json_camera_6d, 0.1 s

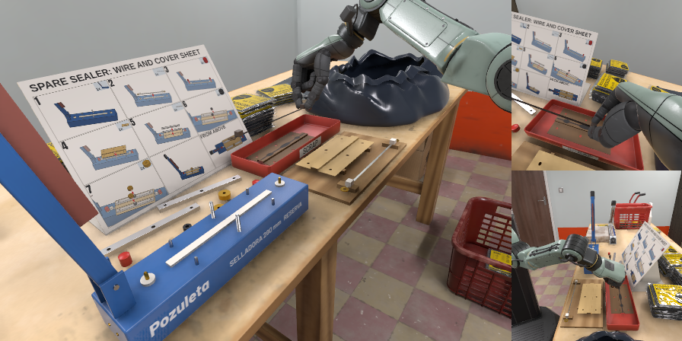R 120 -168 763, -19 96 20, -70 -27 66, 0, tips 20 43 148, 22 68 150, 8 54 76, -14 52 67. Base. Camera 352, -9 -87 -48
{"arm": {"position": [0.120, -0.168, 0.763], "rotation": [-0.686, 0.016, -0.728, -0.703, -0.273, 0.657], "gripper": 0.000, "thumb": [0.020, 0.043, 0.148], "index": [0.022, 0.068, 0.150], "middle": [0.008, 0.054, 0.076], "ring": [-0.014, 0.052, 0.067]}, "base": [0.000, 0.000, 0.000]}

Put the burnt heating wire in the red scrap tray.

{"arm": {"position": [0.133, -0.189, 0.800], "rotation": [-0.690, 0.019, -0.724, -0.698, -0.284, 0.658], "gripper": 0.000, "thumb": [0.023, 0.062, 0.141], "index": [0.024, 0.049, 0.142], "middle": [0.008, 0.054, 0.075], "ring": [-0.014, 0.052, 0.067]}, "base": [0.000, 0.000, 0.000]}
